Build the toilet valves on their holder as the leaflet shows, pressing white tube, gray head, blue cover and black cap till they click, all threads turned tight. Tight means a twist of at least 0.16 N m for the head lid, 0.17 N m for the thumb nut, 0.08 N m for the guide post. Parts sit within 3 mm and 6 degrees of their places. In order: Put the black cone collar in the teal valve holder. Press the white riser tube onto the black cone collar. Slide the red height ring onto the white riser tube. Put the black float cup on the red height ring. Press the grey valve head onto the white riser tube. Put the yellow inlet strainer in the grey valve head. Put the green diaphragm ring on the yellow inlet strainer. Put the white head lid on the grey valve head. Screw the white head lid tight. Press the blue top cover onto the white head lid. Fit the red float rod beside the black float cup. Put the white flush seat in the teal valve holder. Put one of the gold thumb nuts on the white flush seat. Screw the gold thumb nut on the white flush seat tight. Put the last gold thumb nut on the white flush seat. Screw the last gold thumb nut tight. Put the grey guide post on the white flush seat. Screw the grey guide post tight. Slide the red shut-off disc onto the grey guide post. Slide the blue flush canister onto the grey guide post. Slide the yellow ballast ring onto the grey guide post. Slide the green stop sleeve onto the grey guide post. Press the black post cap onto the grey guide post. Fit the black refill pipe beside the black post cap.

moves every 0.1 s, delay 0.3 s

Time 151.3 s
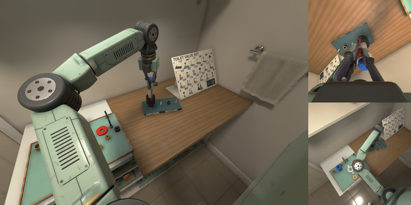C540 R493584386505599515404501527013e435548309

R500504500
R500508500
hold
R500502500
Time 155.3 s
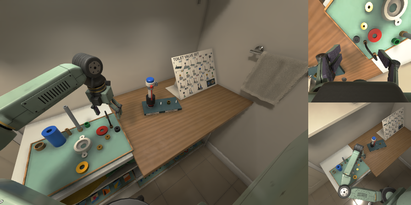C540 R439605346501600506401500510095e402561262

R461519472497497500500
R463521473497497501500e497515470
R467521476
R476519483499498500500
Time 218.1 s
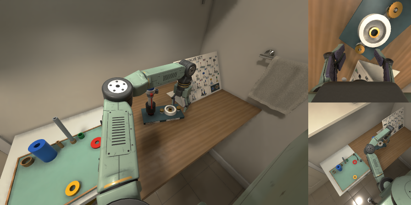C540 R537624388500600500423500564077e467562330

R500500500500500500460
R500500500500500500460
R500500500500500500460
R500500500500500500460
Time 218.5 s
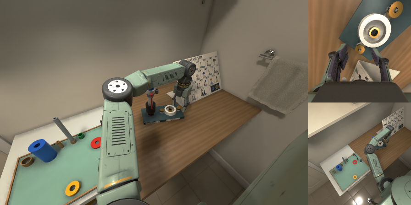C540 R537624388500600500423500564055e467562330

R500500500500500500462
hold
hold
hold
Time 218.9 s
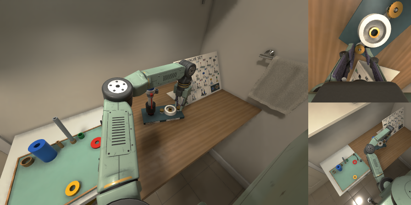C540 R537624388500600500423500564024e467562330

hold
R500500500500502500500
R501500500500510500500
R501500499500518500500
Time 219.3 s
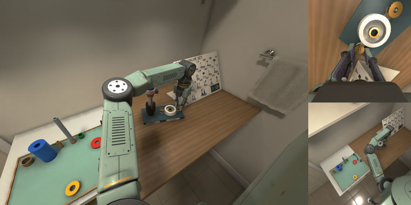C540 R537624388500600500423500564024e467562330

R501500499500515500500
hold
hold
R500500500500501500513
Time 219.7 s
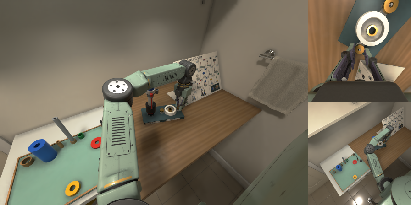C540 R537625388500600500434500575023e467562330

hold
hold
hold
hold
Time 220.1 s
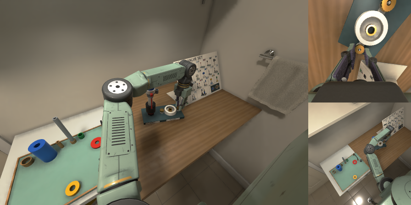C540 R537625388500600500435500576027e467562330

hold
R500499500
R500492500
R498483497
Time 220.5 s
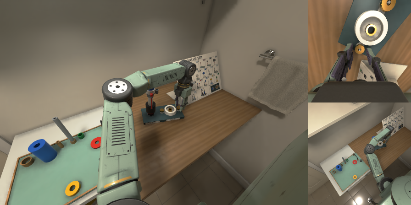C540 R537625388500600500435500576036e467562330

R492477488500498500500
R484477477500496500500
R475479467500493500500
R469482462499491500500
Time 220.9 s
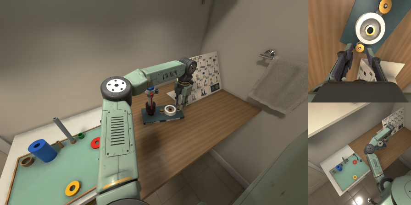C540 R536619386500600500435500576036e465559329

R465485460499488500500
R462486460499487500500e454497474
R459487461499485500500e454502472
R458488466499484500500
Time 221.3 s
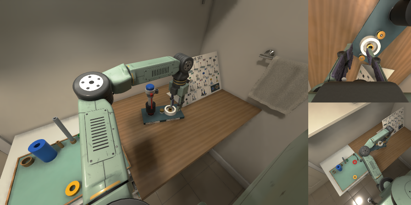C540 R524611371500600501426499567036e449552320

R456487468499483500500
R454486470499482500500
R451487472499481500500
R450487475498480500500
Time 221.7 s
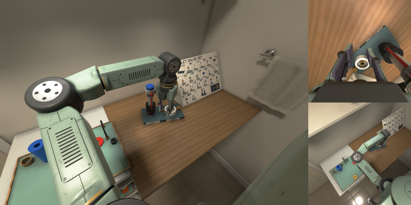C540 R507605356500600501413500549036e431550307

R450487478498479500500
R448486480499479500500
R447486482499479500500
R447487485499479500500
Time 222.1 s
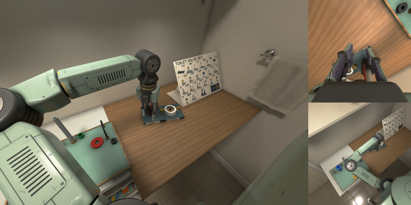C540 R486600346500600501403500523036e417546288

R447487487499479501500
R446487488500479501500e488501461
R446487490500480500500e491501464
R445488492499480500500e494499467
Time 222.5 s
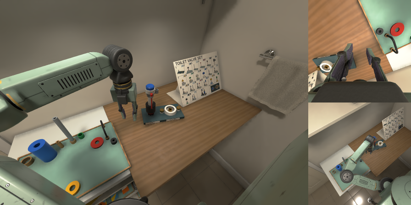C540 R464594339501600500400501493036e409545268

R445487493499481501500e497497471
R446487494500482501500
R447487495500484501500
R446487496500485501500
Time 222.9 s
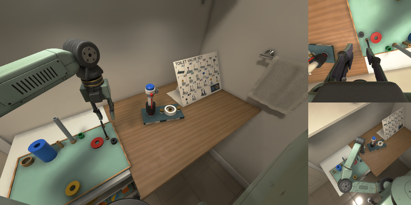C540 R442589335501600500406501465036e406545254

R446487496500485501500
R445487496500486500500
R448490497500488500500
R451493498499490501500
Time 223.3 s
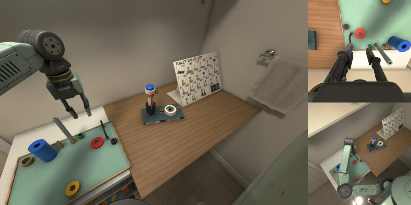C540 R419583333500600500417500444036e406544246

R463499499500493501500
R475504499500496501500
R488505499
hold
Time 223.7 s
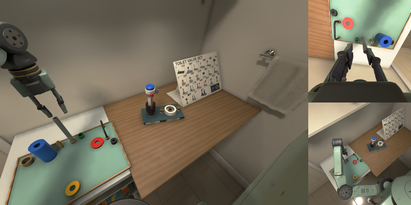C540 R399580332501600500426501433036e406544246

R500500501
hold
R500502501
R501508500
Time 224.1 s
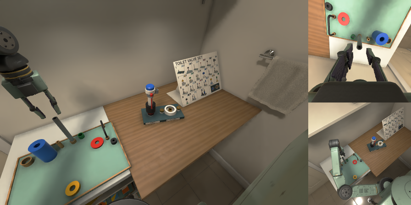C540 R396581332500600500427500432036e406545246

R502515500
R502523500
R501527500
R500524500
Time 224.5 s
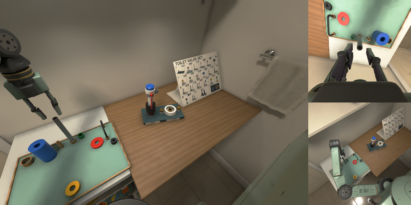C540 R396584332500600500427500432036e405546245

R499517500
R500510500
hold
hold
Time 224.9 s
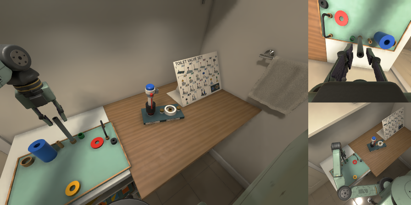C540 R396594332500600500427500432036e403550244

hold
R500500500500500501476
hold
hold
